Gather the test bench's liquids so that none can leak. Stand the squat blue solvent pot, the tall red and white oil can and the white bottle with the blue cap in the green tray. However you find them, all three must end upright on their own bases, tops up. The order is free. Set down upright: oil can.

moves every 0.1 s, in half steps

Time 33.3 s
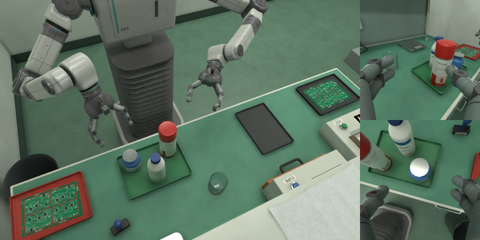C555 R453675361533588466426501432099t500441646i512558647m488558647e364678412 L529676394470515406405500531082t500550645i512451647m488451647e595664530

R497484505
hold
R500498502
hold
hold
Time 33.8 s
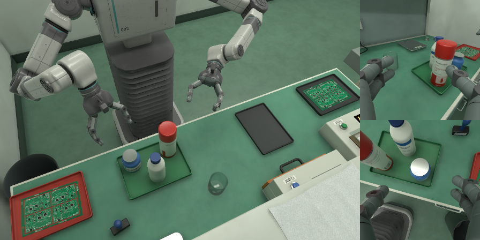C555 R453674361533588467426502432099t500441646i512558647m488558647e363676411 L529676394470515406405500531082t500550645i512451647m488451647e595664530

hold
hold
hold
hold
hold
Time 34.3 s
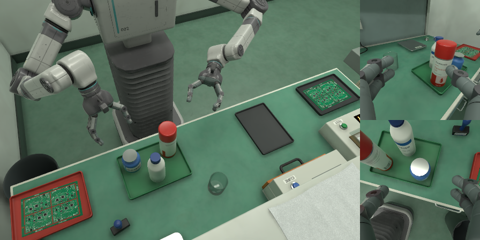C555 R453674361533588467426502432099t500441646i512558647m488558647e363676411 L529676394470515406405500531082t500550645i512451647m488451647e595664530

done
